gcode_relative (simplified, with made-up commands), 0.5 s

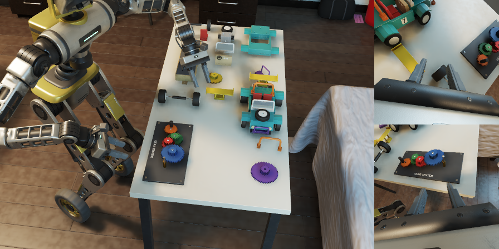R 408 -224 861, 51 57 -64, 74 -67 0, 47. L 458 233 871, 58 -30 -76, -45 -89 0, 47. Base. Camera 1137 -971 2031, -37 60 -71, 84 54 1

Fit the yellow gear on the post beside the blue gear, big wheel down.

T2 G91 G1 X-25.8 Y112.8 Z-6.6 A2.0 B4.0 C10.8 S47.1
